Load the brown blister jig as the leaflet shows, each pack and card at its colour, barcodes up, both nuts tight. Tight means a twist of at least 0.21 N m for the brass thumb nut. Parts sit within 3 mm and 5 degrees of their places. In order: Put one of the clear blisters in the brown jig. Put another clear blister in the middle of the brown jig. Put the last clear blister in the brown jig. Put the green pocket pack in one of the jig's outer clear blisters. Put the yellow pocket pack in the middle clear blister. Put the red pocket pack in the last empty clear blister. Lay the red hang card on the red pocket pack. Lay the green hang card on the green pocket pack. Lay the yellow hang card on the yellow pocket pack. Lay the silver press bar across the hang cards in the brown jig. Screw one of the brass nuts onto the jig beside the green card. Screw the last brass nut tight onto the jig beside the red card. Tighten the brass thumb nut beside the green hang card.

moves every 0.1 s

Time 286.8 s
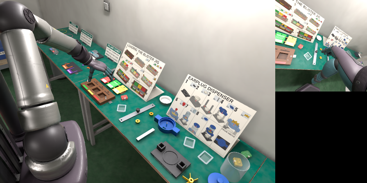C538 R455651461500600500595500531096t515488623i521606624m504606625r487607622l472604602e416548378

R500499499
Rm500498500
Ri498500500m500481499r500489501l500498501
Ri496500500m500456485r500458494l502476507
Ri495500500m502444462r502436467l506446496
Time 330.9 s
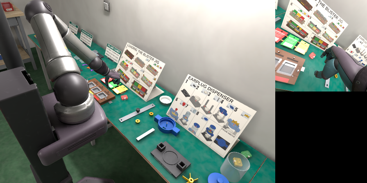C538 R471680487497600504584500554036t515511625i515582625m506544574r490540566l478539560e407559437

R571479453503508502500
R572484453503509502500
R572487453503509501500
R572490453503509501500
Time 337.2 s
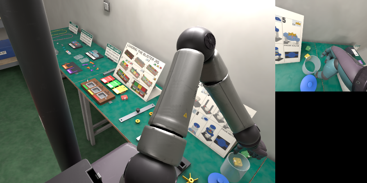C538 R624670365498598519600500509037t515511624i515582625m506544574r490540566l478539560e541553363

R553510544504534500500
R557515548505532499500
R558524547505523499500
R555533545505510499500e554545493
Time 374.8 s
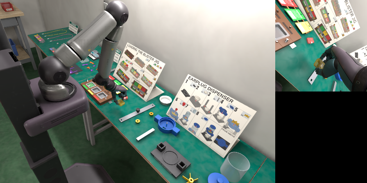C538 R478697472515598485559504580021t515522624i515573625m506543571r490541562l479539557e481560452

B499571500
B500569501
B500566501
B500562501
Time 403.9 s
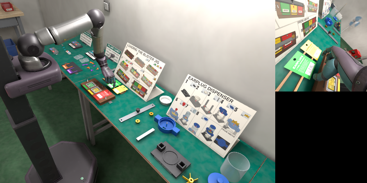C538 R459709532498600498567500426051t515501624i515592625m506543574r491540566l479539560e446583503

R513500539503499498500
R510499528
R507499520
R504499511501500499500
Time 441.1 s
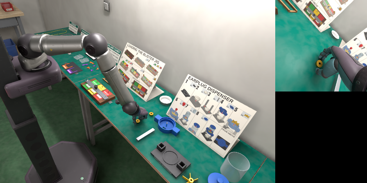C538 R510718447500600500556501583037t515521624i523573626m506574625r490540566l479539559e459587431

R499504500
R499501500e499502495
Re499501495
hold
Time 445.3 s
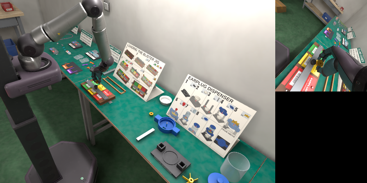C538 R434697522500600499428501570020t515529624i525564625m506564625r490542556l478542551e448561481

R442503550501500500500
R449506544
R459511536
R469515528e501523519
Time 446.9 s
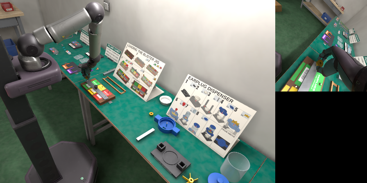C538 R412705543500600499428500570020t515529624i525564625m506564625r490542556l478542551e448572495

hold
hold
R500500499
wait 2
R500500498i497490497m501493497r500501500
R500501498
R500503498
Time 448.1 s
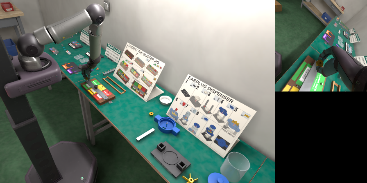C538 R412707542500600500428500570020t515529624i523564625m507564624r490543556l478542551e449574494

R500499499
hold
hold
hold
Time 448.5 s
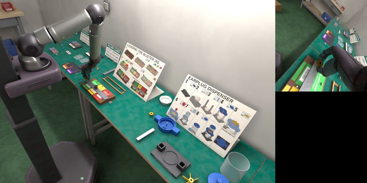C538 R412707542500600499428500570020t515529624i523564625m507564625r490543556l478542551e449574495

hold
hold
Rt503520493i498488496m499492497
R500500498t503522493i498487496m499491497
R500501498
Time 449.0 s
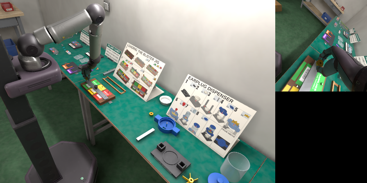C538 R412707542500600499428500570020t515529624i523564625m506564625r490543556l478542551e449574495

R500502499t503522493
R500502499
Rt502520493
hold
hold
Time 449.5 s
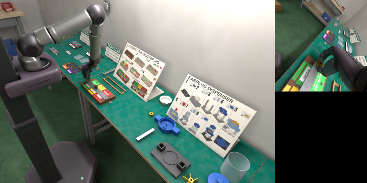C538 R412708542500600499428500570020t516530624i523564626m506564625r490543556l478542551e449575495

Rt502519494i498487496
R500498499
R500497499
R500495499500499499500t501518494i498488496m501492497
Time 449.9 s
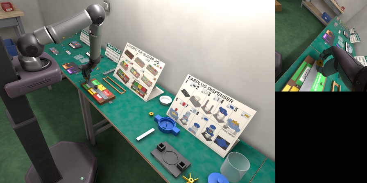C538 R412707542500600499428500570020t516529624i523564626m506564625r490543556l478542551e449575495

hold
R500498498
R500501498
R500503498
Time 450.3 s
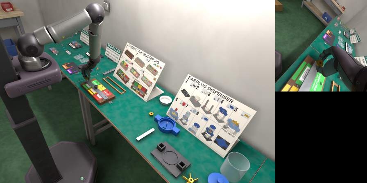C538 R412707542501600499428501569020t515529624i523564625m507564625r490543556l478542551e448574495

R500505499
R500499499
hold
hold
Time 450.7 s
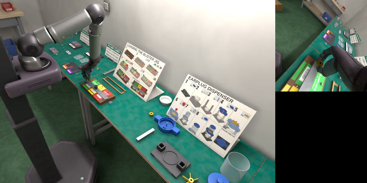C538 R412707542501600499428501569020t515529624i523564625m507564625r490543556l478542551e448574495

hold
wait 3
R500500498
R500501498
R500502498
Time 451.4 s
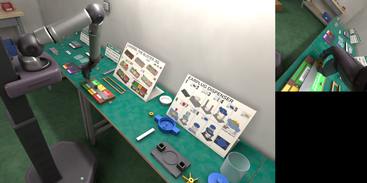C538 R412707542501600499428501569020t515529624i523564625m507564625r490543556l478542551e448574495

hold
R500502499
hold
hold
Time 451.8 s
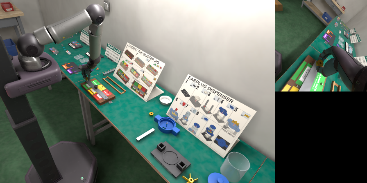C538 R412708542501600499428501569020t515529624i523564625m507564625r490543556l478542551e448575495

Rt503520494
hold
R500499498
R500498499
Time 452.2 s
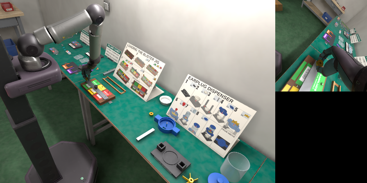C538 R412708542501600499428501569020t515529624i523564625m507565625r490543556l478542551e448575495

R500495498
R500493498
R500492498
R500493498
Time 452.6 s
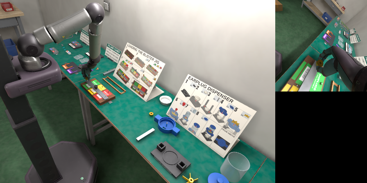C538 R412706542501600499428501569020t515529624i523564625m507564625r490543556l478542551e448573495

hold
R500497499500501501500
R500499499t502519494
hold
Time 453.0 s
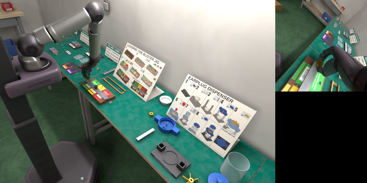C538 R413705542500600499428501570020t515529624i523564625m507564625r490543556l478542551e448572495

R500499499500500500500
hold
R499499499
hold
hold
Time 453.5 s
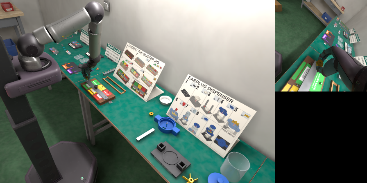C538 R412705542500600499428501570020t515529624i523564625m507564625r490543556l478542551e447572495

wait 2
R500499499
R500498499
R500499499
R499502500
R498504500
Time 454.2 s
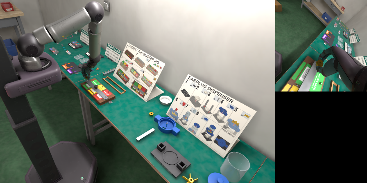C538 R412705542500600499428501570020t515529624i523564625m507564625r490543556l478542551e447572495

R499505500
R499505499
R500505499
R500505499
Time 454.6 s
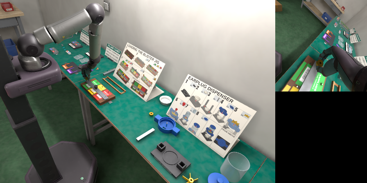C538 R412707542500600499428501570020t515529624i523564625m507564625r490543556l478542551e448574496

R500505499
hold
hold
R499500498
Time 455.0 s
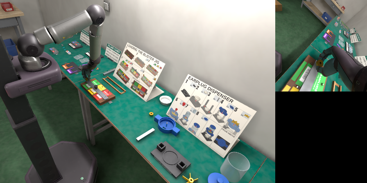C538 R412709543500600499428501570020t515529624i523564625m507565625r490543556l478542551e449576496

hold
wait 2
Re493497509
Re485492518
Re476489528
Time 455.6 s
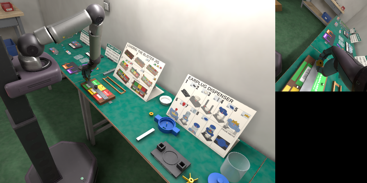C538 R412709543500600499428500570020t514529624i523564625m507565625r490543556l478542551e447575498

R499500498e471489532
Re467490535
Re463492537
Re459494538
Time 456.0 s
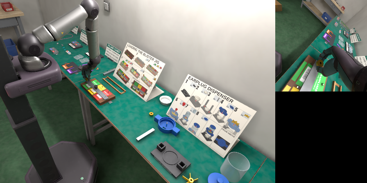C538 R412709542500600499428500570020t514529624i523564625m507565625r490543556l478542551e438571508

Re456497538
Rt504520494i499489497m499491497e454500537
Re451504537
R499500498500504500500e455506532
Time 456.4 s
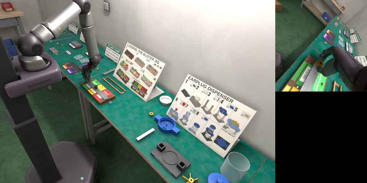C538 R412709542500600499428500570020t514529624i524564625m506565625r490543556l478542551e424570521

R499500499501520500500e475502517
R499500499501538499500e502498498
R499500499500551500500t504519494i498491497m500492497
R499500498499557500500t504519494m500493497e495498502
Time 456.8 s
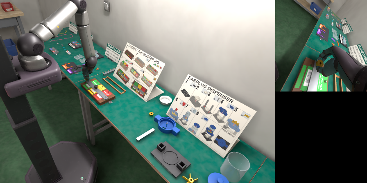C538 R412709543500600500454500589020t515529624i524563625m506564625r490543556l478542551e420570523

R499500498499560500500t503518494e459504522
R499501497499563499500e425508536
R499500498499566499500e401511538
R500500498500568498500t504520494i499490497e391510530
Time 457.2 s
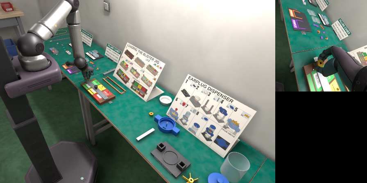C538 R412709543499600499522502598020t514529624i524564625m505564625r490543556l478542551e403571532

R500500498500568498500t505521494i498489497m500491497e383510518
R500500497500566498500t505521493e376514504
R500500497501563498500e375517492
R500500497501558499500t502520493i498488496
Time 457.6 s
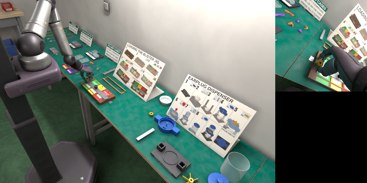C538 R412709542500600499582501557019t518529624i524565626m505563624r490543556l478542551e366574537

R500500497501553499500t499519494m500493498
R499501499501548501500e379566458
R497501500501547501500t497520494i498489497m501496499e391581452
R497500501501551500500t496519494m501497499
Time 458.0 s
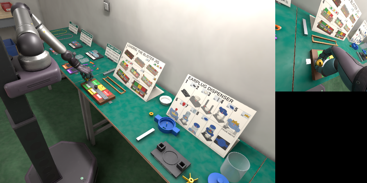C538 R412709542499600500600501504019t518529624i524564625m506562625r490543556l478542551e330590528

R498500500500556499500i498490497
R499500499499562499500t500517495
R500500499499567499500
R500500498499570500500e538520528
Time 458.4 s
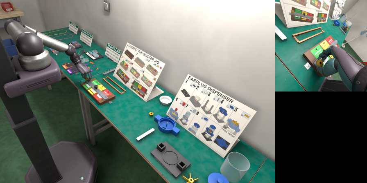C538 R412709543499600501581501442020t514529624i524564626m506564625r490543556l478542551e322609523

R500500498499572500500
R500500498499572500500e558506536
R500500498499572501500
R500500498500572501500e563496530
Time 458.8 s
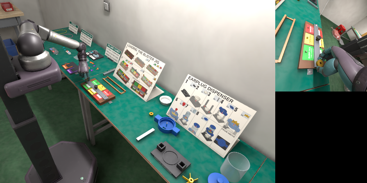C538 R412709543501600501514501401020t514529624i524564625m506564625r490543556l478542551e339611534

R499500498500572501500
R499500498500572501500t504517495e559491520
R499500499500569501500
R499500499500550501500
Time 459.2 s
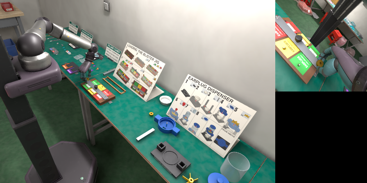C538 R412709543501600500439501421020t514529624i524564625m506564625r490543556l478542551e358608540

R500500499500528501500
R499500499500511501500
hold
hold
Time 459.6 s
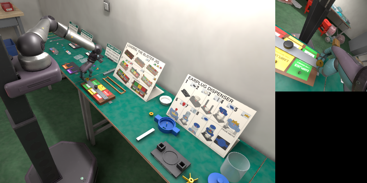C538 R412709543501600500422500438020t514529624i524564625m506564625r490543556l478542551e364606541

Rt504518495
Rt502509498i499495499m500497499
R500500498500498500500t499500500i500499500m500500501
R500500498500486500500t500498500i500502500m500502500e490507498
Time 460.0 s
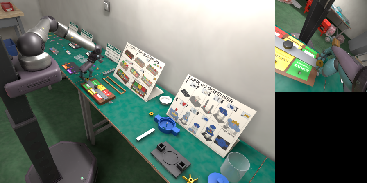C538 R412709543500600500422500438021t515528624i524564626m506564625r490543556l478542551e364606542

R500500498500464500500t500496500i500504500m500505500
R500500499500445500500t500494500i500508500m500508500r500499502l500499501e456514488
R499499499500434500500t500494500i499507500m500507500r500500504l500498505
R500499500500430500500t500497500i499504500m500504500r500499504l500499504
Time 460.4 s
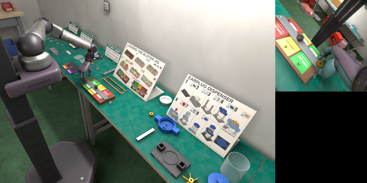C538 R412709542500600500461500408034t514522624i524571626m506571625r490542558l478540552e353610539

R500499499500428500500t501500500m500501500r500498507l501498504e436508472
R500499499500428499500l501499504
R500498499500428499500l501499504e437505463
R500498499500428499500r500500502
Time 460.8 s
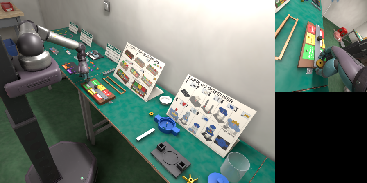C538 R412709543499600501540501408035t515522624i523572626m506572625r490540565l479539558e332611530

R500498499500428499500
R500498499500430499500r500500501e463483471
R500498499500435499500l500500501
R501499498500440499500
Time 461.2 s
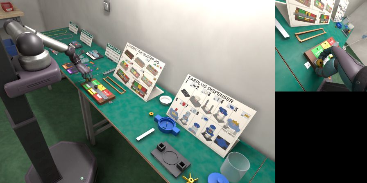C538 R412709543498600500593501464035t515522624i523572626m506572625r490540566l479539559e319606521

R502499497500446499500
R502498496500451498500e581420542
R502497498501453498500e598430541
R500497501501449499500
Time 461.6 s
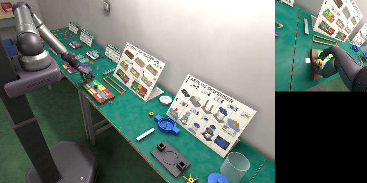C538 R413709541500600498598500521035t515522624i523572626m506572625r490540566l479539560e340583532

R498498504502443501500
R496498503502437502500
R496499502502432502500
R496499499501430502500
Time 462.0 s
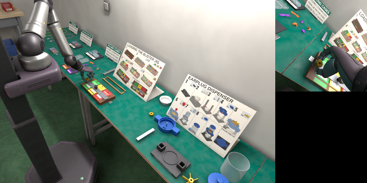C538 R413709543501600499562500578035t515522624i523572626m506572625r490540566l479539560e369577538

R497500497501429502500
R499500497500429501500e542513504
R501500496500428501500
R502500496500428501500e518520504
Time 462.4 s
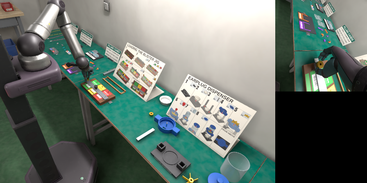C538 R411709544501600500487500599035t515522624i523572626m506572625r490540566l479539560e384580539

R503500495499428500500e507523505
R503500496499428500500e497526506
R503500497499428500500
R502500497499428500500
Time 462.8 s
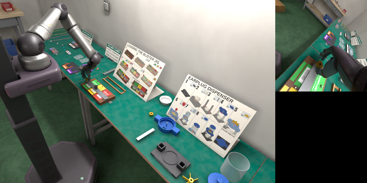C538 R411709543500600501419500558035t515522624i523572626m506572625r490540566l479539560e385587541

R502500497499428500500
R502500497500428500500e474524503
R502500498500428500500
R501500499500429499500
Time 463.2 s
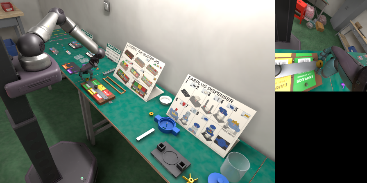C538 R412709542500600501402500480035t515522624i523572626m506572625r490540566l479539560e378595542

R501499499499429499500
R500499499500429499500
R500499499499429500500e445516492
R500499499500429500500e436516486
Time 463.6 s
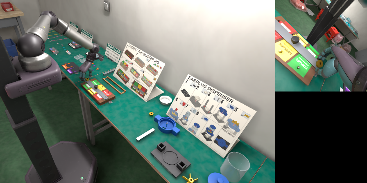C538 R412709542500600501447500415035t515522624i523572626m506572625r490540566l479539560e363600541

R500499499500429500500
R500499499500442499500
R500499499500464499500
hold
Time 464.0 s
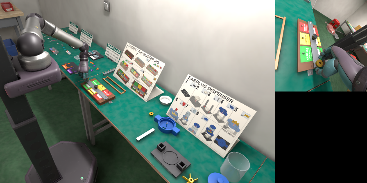C538 R412709543500600500512500401035t515522624i523572626m506572625r490540566l479539560e345603537

hold
hold
hold
R500500499500501500500t500507500i500494500m500493500
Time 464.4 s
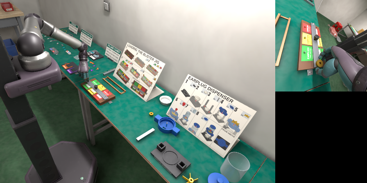C538 R412709543500600500516500401035t515522624i523572626m506572625r490540566l479539560e344603536

R500500499500506500500t500510500m500490500
R500500499500525500500t500505500i500494500m500495500
R500500498500546500500t500499500i500494500m500495500
R500500498500562500500t501508498i500496499m500496498r500500499l500501499
